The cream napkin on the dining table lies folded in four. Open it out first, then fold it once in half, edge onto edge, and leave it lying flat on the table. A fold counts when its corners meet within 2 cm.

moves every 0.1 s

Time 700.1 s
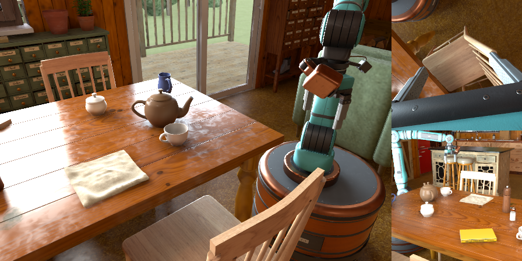C529 R586588430500600500532500405110

R501499501
R494500502
R482501503500502500495
R467503505500503500500
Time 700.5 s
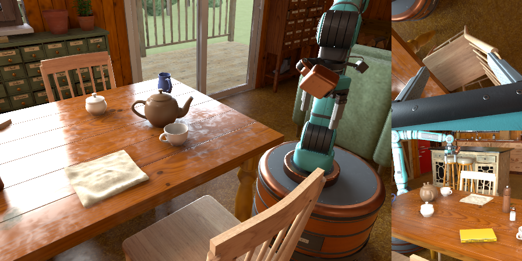C529 R584588430500600500532500405105

R453505507500504500496
R443507508500505500500
R436508508500505500496
R434508509500506501500
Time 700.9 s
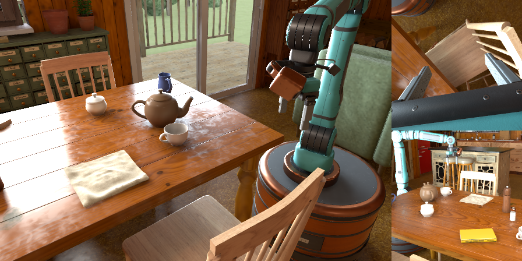C529 R565591432501600500526499403097

R433508509500506501497
R433508510500506501500
R432508510500506501496
R432508510500506501500
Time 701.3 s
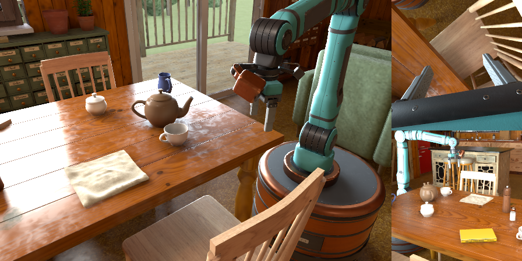C529 R546594435500600500520500402090

R432508509500506501496
R432508509500506501500
R432508509500505501497
R433508509500505500500
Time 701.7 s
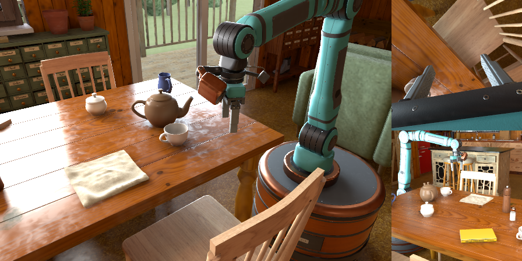C529 R521597438500600499513499401083

R433508509500506500496
R433508509500506500500
R433508510501506501497
R433508510501506501500
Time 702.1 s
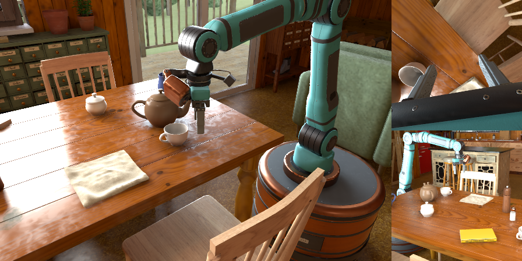C529 R500600441501600500507500400076

R433508509500506501496
R433509509500506501500
R432510509500506501497
R433513508500505501500
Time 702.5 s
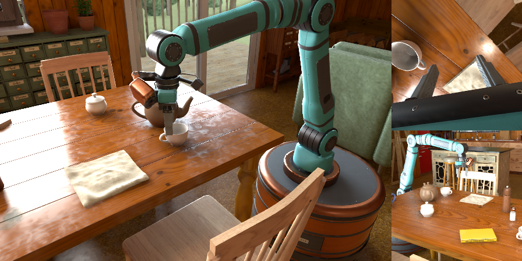C529 R481602443500600500501500400069

R435517508500505500497
R437523507500505500500
R440529506500506500500
R442533505500506501500
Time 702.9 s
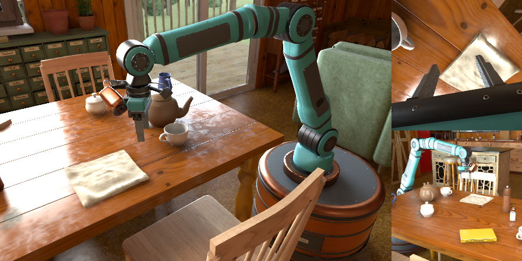C529 R458611445501600500494500400066

R443536505500506501495
R444537504500505501500
R445537504500505501500
R451534504500505501500
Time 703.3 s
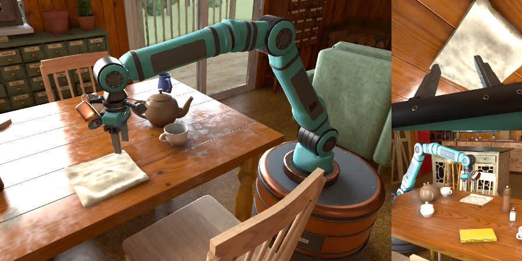C529 R440623447500600500488500401061

R459528503500504500500
R472519503500503500500
R484510502
hold
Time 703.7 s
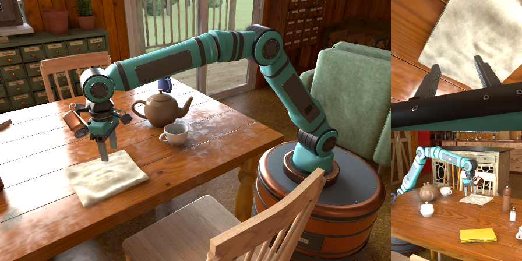C529 R431629448500600500485500401061

hold
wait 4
R502498501
R502497501
hold
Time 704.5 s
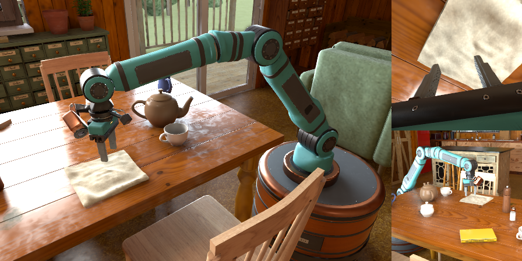C529 R431629448500600500485500401061

hold
hold
R500504500
R500510500
R500515500
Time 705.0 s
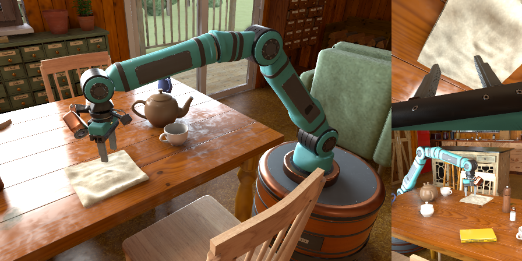C529 R431630447500600500485500401061

R500516500
R500511500
hold
hold
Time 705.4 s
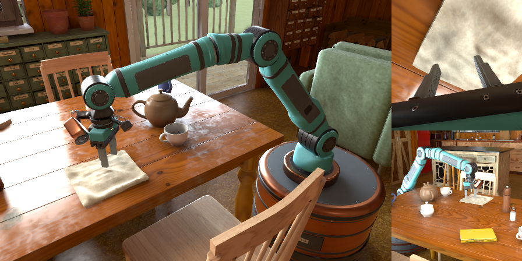C529 R430635447500600500485500401061

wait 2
R501500501
R501502501
R501504501
R501505501
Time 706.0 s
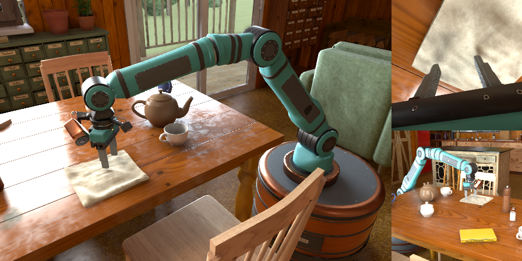C529 R431636447500600500485500401061

R501506500
R501506500
R500506500
R500506501
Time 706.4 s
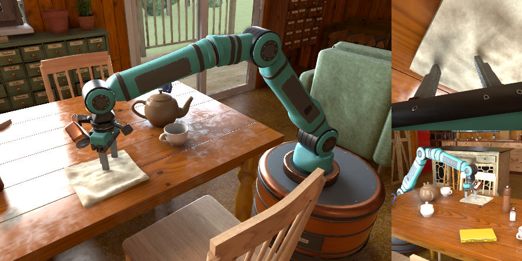C529 R431638447500600500485500401061

R500506501
R501507501
R501499501500500500497
R501498501500500500496
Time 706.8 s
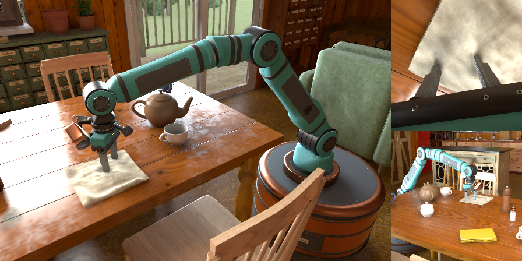C529 R431639447500600500485500401058

hold
hold
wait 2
R500499501500500500503
R499500506
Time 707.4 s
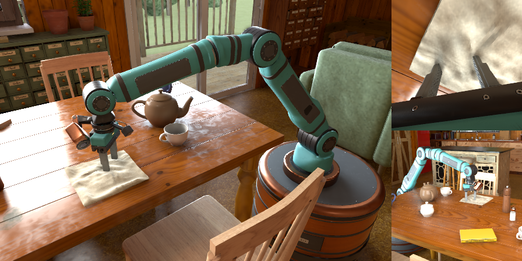C529 R430639447500600500485500401060

R497500512
R495501522
R493501529
R491500534
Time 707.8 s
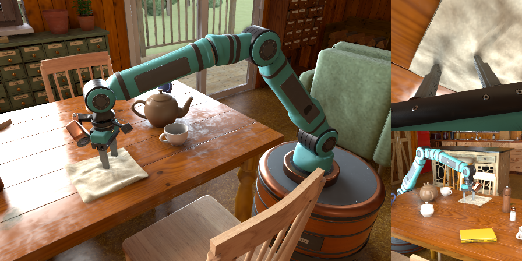C529 R429639451500600500485500401060

R490500537
R490500537
R490501538
R489501538
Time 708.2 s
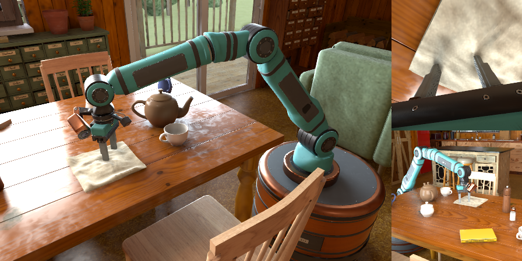C529 R426639464500600500485500401060

R489500537
R489500537
R490501537
R490501538
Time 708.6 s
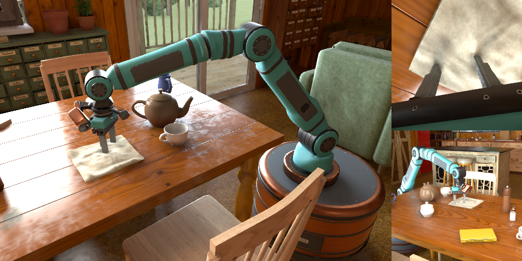C529 R423639475500600500485500401060

R490501538
R490501537
R490501536
R491501531
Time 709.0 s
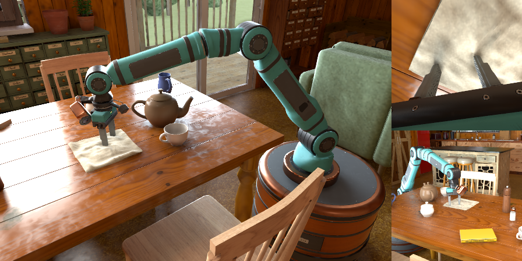C529 R419639487500600500485500401060

R493501526
R496501517
hold
hold
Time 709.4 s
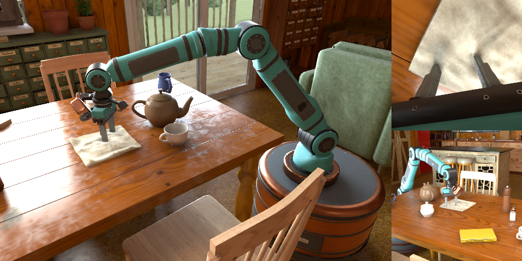C529 R418639493500600500485500401060

hold
hold
R501489502
R503481506500501501490
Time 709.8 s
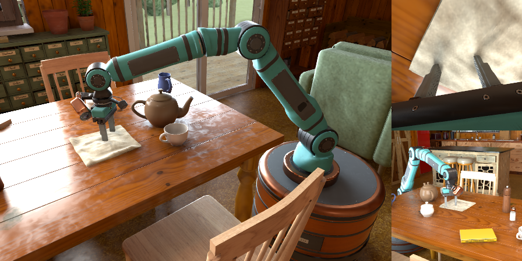C529 R418638493500600500485500401060

R508476520500501501490
R514478533500500501460
R516485539500500500469
R515493536
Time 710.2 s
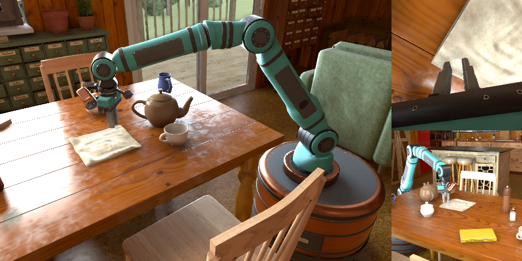C529 R421632503499600500485500401019

R510497525
hold
hold
hold
hold
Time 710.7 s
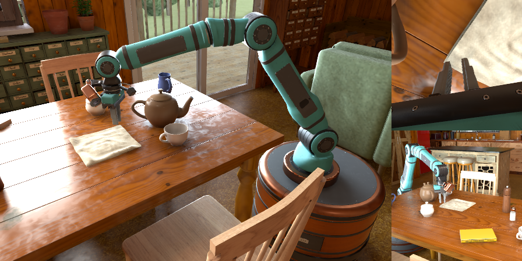C529 R423632508500600500485500401019

R501498500
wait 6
R502506500
R502514501
R502519501
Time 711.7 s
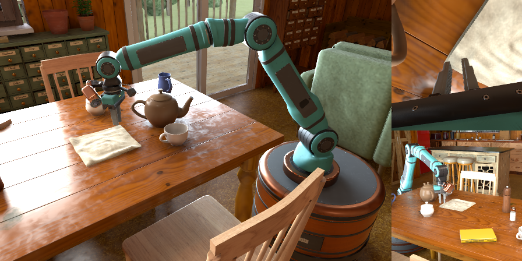C529 R423633508500600500484500401019

R502518501
R502512501
R501506500
hold
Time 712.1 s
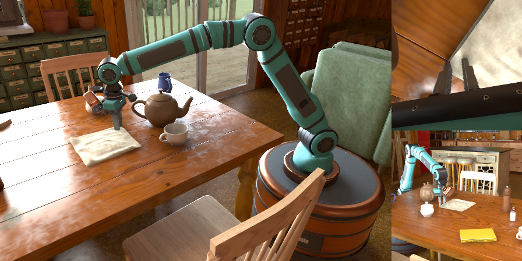C529 R423639508500600500484500401019

hold
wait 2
R501500500
R501500500500500500490
R501500500500500500490
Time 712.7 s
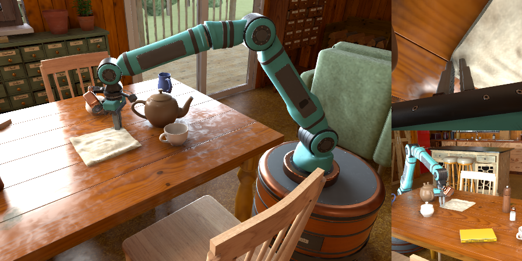C529 R423639508500600500484500401008

hold
R501500500500500500505
hold
hold
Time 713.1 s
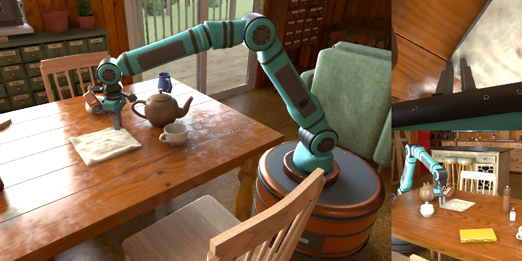C529 R423639508500600500484500401013

R501501500500500500493
R501500500500500500493
R501500500500500500505
hold
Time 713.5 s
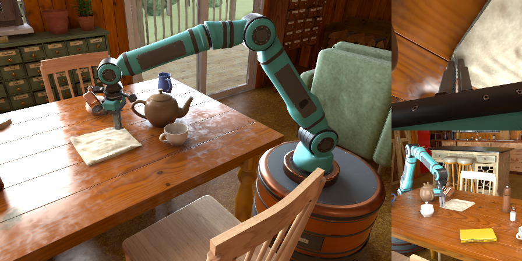C529 R423639508500600500485500401006

R501500499500500500495
hold
hold
R501501500
hold
R501500500
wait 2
R503493496500498500500
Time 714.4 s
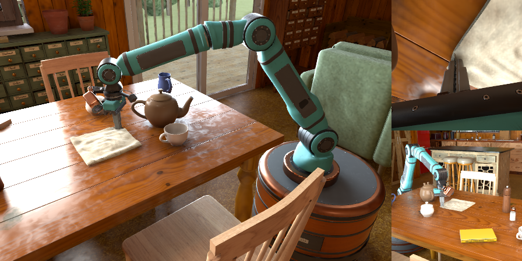C529 R423639508500600500485500401001

R505486493500497501500
R507477488500495501500
R508471486500494500500
R508471486500494500500
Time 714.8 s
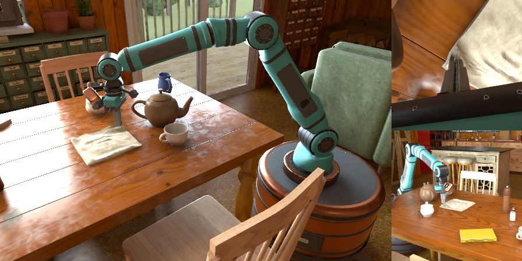C529 R425634505500600500489500401001

R507474487500495500500
R505482491500496500500
hold
hold
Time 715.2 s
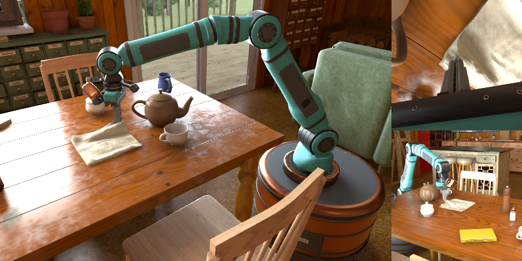C529 R426628502500600500494500400001

hold
R505491495500496500500
R510483489500492500500
R516473482500487500500
